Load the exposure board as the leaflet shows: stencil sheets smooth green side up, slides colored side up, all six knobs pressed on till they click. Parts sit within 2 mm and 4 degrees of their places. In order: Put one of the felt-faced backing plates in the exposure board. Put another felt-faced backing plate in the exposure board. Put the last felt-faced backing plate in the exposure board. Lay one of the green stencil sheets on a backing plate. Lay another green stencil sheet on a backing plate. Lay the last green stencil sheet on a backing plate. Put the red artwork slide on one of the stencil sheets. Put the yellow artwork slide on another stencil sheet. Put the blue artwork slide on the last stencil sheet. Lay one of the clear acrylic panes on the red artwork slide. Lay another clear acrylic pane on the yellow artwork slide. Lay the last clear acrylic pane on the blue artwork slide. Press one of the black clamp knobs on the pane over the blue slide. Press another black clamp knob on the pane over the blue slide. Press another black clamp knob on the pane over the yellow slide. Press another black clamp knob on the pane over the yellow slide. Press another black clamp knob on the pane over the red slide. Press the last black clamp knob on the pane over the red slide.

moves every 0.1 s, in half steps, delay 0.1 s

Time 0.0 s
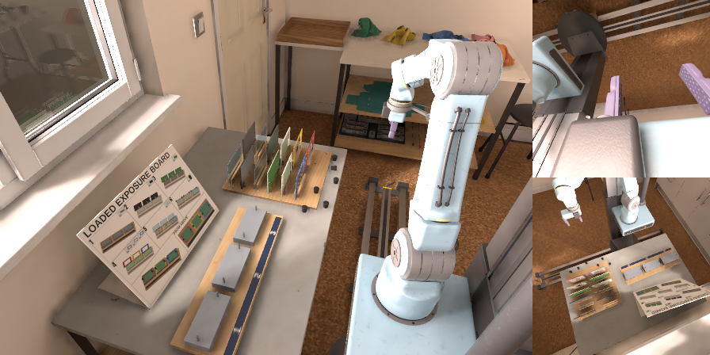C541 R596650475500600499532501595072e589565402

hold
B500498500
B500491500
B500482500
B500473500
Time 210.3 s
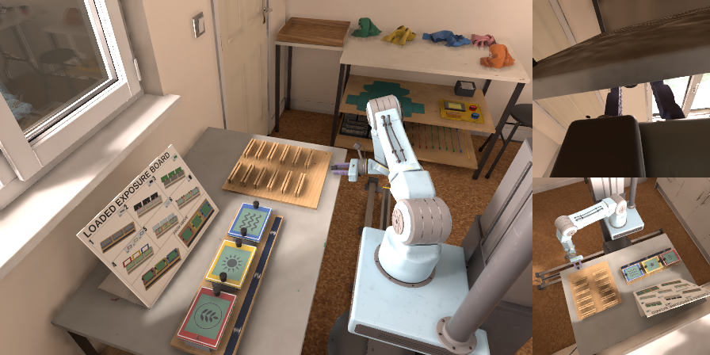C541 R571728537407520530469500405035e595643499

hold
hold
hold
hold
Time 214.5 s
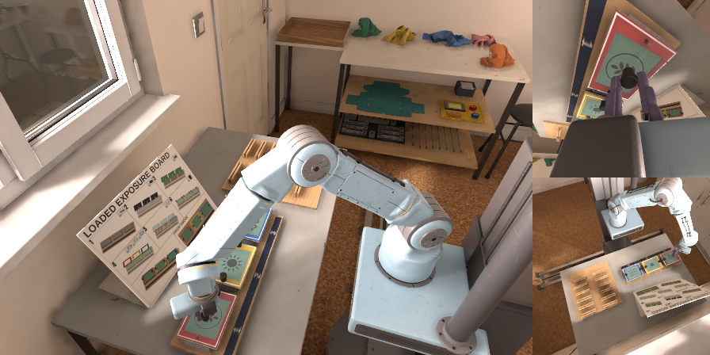C541 R459704360500600501408501461020e517599385

R482522469
R492520489
R497514496
hold
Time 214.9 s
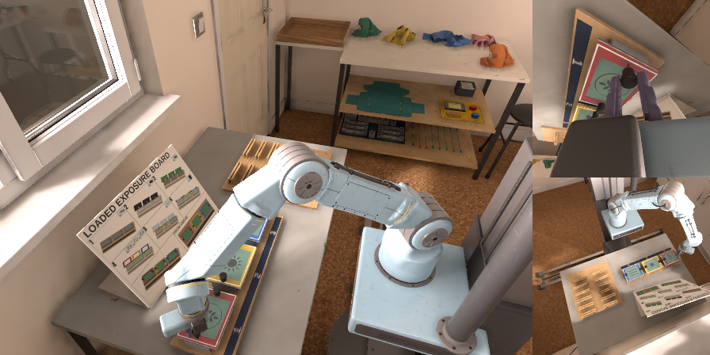C541 R455708354501600500408501461020e513606381

hold
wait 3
R499502502
R498502504
R498504504
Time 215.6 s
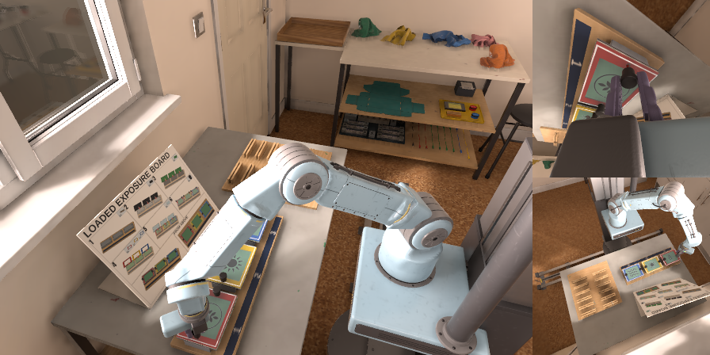C541 R455709354501600500408500461020e512606381

R498506504
R499512502
R500516500
R500512500
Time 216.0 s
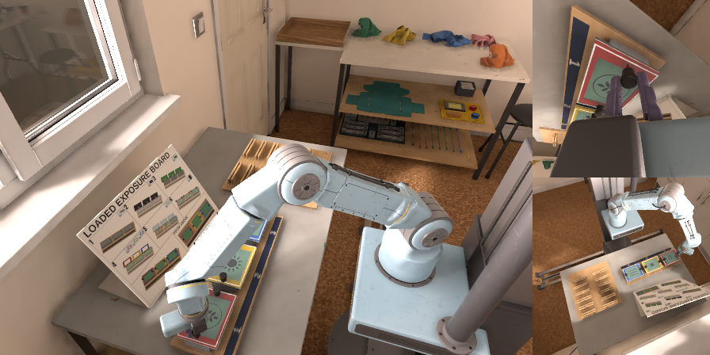C541 R455710355501600500408500461020e512607381

hold
hold
hold
R499506502
R499514502
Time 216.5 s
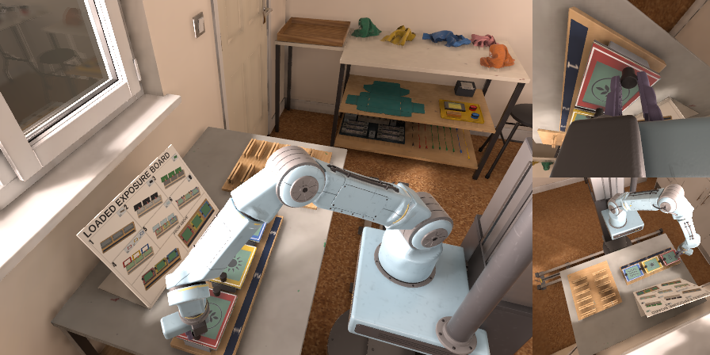C541 R455712354500600499408500461020e511608381

R501518503
R501520503
hold
hold
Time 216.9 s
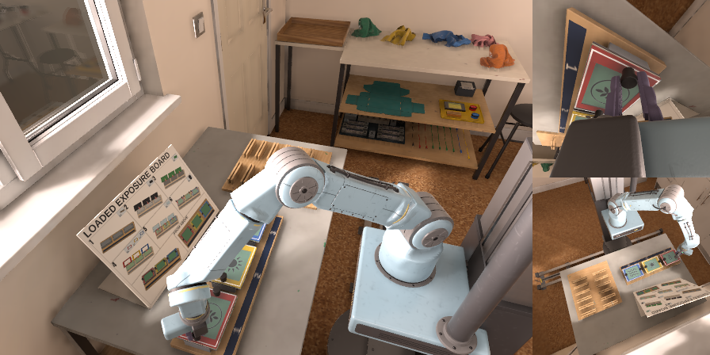C541 R455713354500600499408499461020e511608381

R501510503
R501504503
R501500503
R501498503
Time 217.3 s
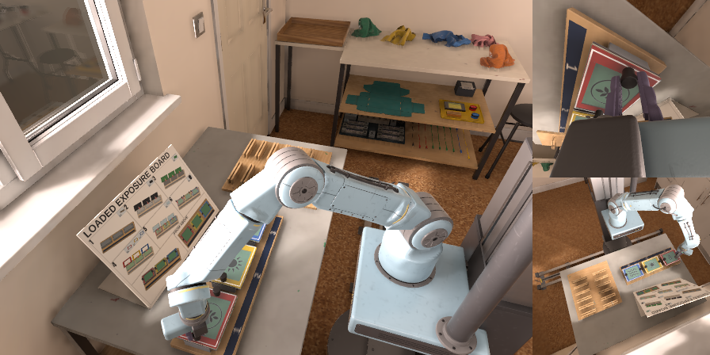C541 R455713354500600499408500461020e511608381

R501496503
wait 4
R501496503500502500530
hold
hold
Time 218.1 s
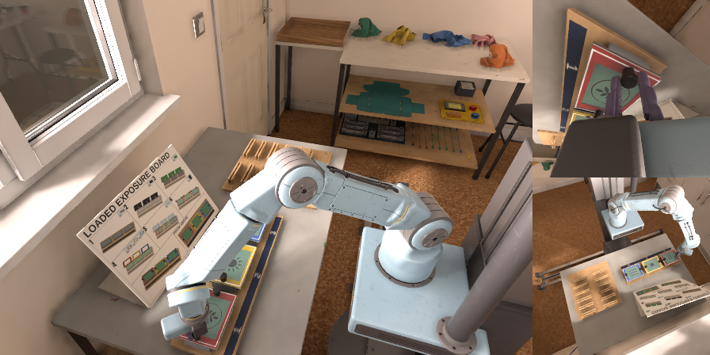C541 R455712355500600500408500462024e511608381

hold
hold
hold
R500498500
R502496501
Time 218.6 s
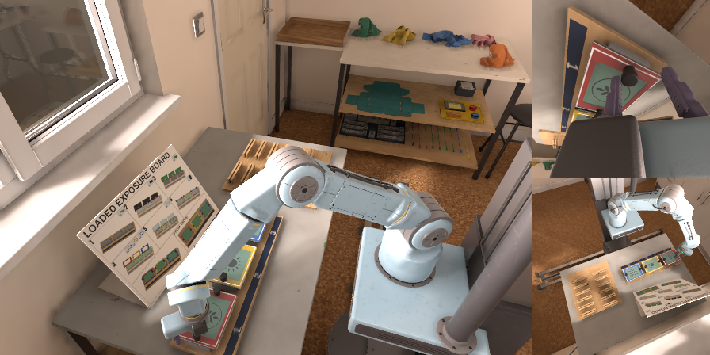C541 R455712355500600499408500462050e511608381

R502490501
R504482502
R507466499
R512448497
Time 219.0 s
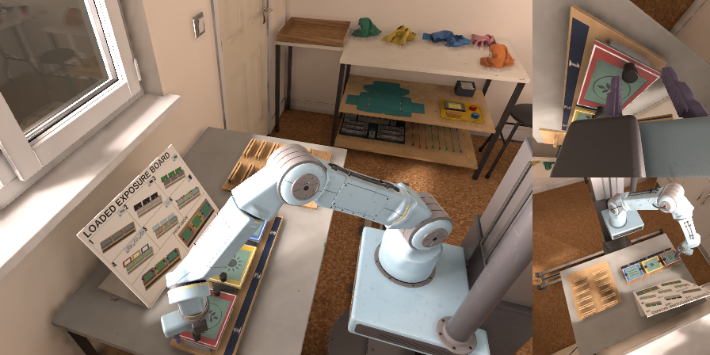C541 R456709355500600500408500462050e513605381

R524426492
R543402485
R549402481
R541420484e554446495
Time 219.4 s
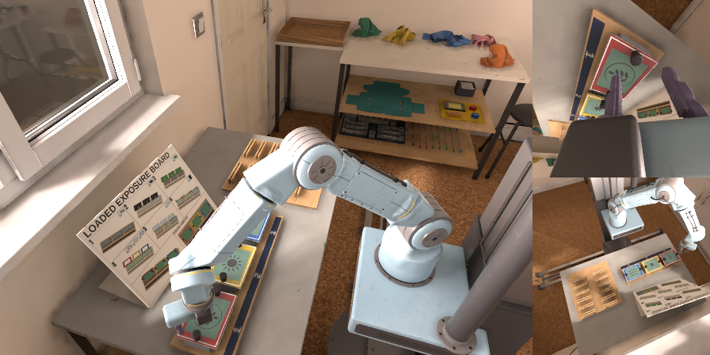C541 R461694353500600499408500462050e520596382

R524450492
R511476496
hold
hold
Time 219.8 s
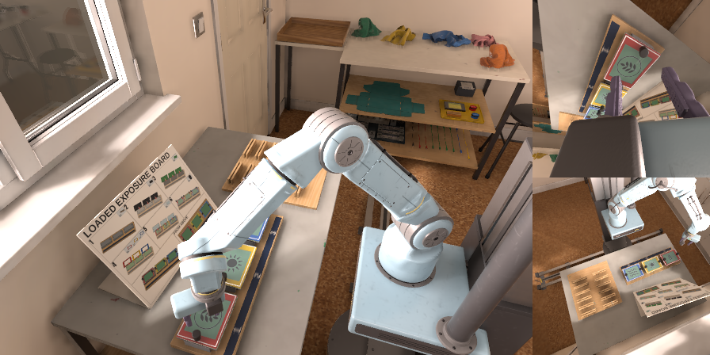C541 R467682351500600500408500462050e529587382

hold
hold
hold
hold
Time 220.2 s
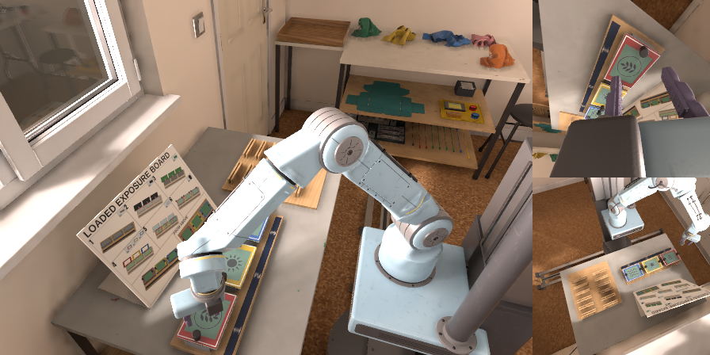C541 R467682351500600500408500462050e528587382

hold
hold
hold
hold
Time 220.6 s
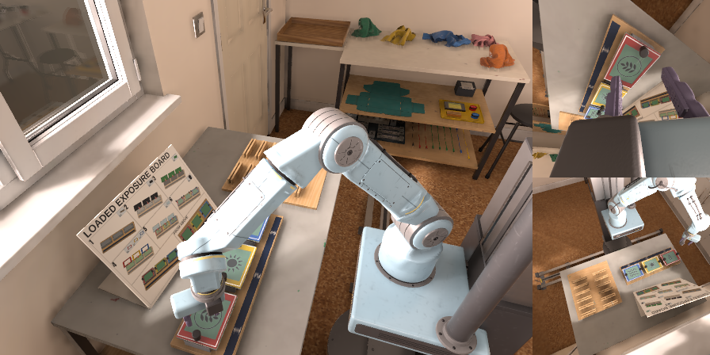C541 R467682351500600500408500462050e528587382

done
